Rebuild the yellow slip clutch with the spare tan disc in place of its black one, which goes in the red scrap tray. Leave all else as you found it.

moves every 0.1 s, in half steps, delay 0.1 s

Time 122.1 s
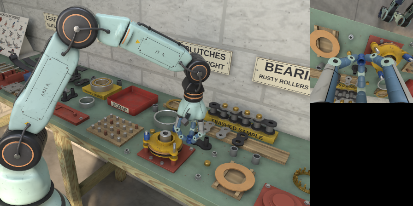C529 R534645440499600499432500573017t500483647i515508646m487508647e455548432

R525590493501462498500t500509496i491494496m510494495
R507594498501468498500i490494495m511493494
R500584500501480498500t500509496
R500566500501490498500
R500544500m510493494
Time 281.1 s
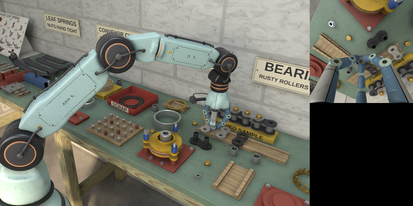C529 R554643462500600500528500596011t500486646i512507646m488507646e471564439

R436498528500394500500
R435500527498394499500
R436500528498394499500
R434500529499392502500
R435500527499392502500
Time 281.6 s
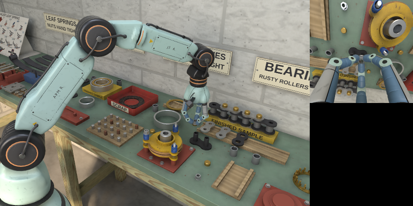C529 R537642469501600500434501575011t500486646i512507646m488507646e458553441

R437502526500396500500
R449506522500406500500
R464510516499424502500
R482516509499450502500
R494516505500476500500
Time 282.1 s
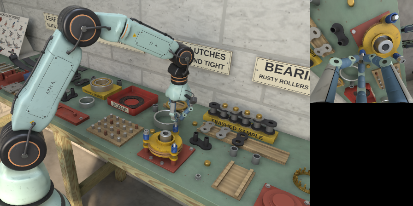C529 R521644475500600500401500489011t500486646i512507646m488507646e448547442

R500510500500492500500
hold
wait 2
R500500500500500500500
R501502498
R501506498t500512494i485491491m514491492
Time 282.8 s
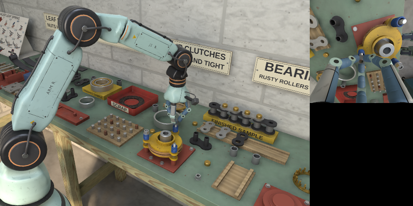C529 R521646476500600500402500483011t500486646i512507646m488507646e448548442

R500510500
R500512500
R500510500
R500506500
hold
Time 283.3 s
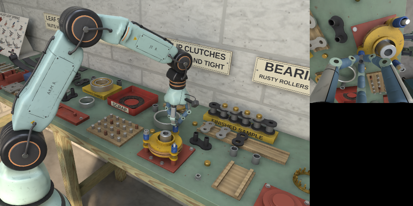C529 R521648475500600500401500483011t500486646i512506646m488507646e449548443

hold
R500500500500522500500
R500500500500550500500
R498500499500580500500
R498500499500602500500
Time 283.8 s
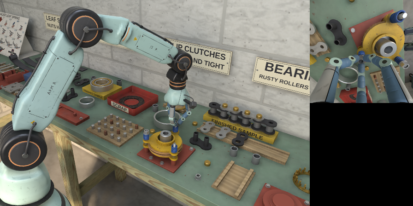C529 R521648475500600500400500500011t500486646i512506646m488507646e449548443

R498500499500612500500
R498500499500614500500
R498500499502614501500
R498500499502614501500
R498500499500614500500
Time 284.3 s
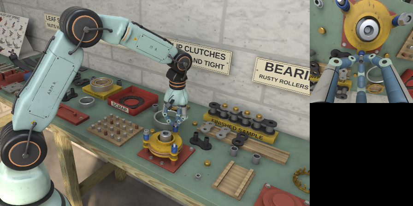C529 R521648476500600500449500586011t500486646i511506646m488507646e449548443

R497500501500616500500
R497500501500616500500
R497500501500614500500
R497500501502614501500
R498500499502614501500
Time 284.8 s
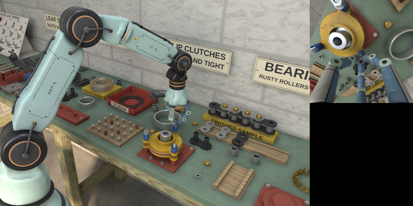C529 R521648476500600500561500579011t500486646i511506646m487507646e449548443

R498500499500614500500
R499500502500614500500
R499500502502614501500
R500500500502614501500
R500500500500616500500
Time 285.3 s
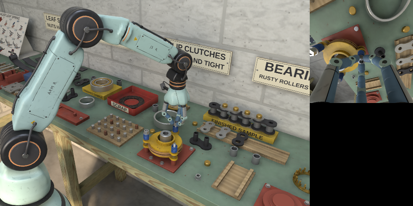C529 R521648476500600500600500495011t500487646i511507646m488508646e449548443

R499500502500614500500
R500500500501612498500
R500500500501612498500
R500500500502614501500
R500500500502616501500
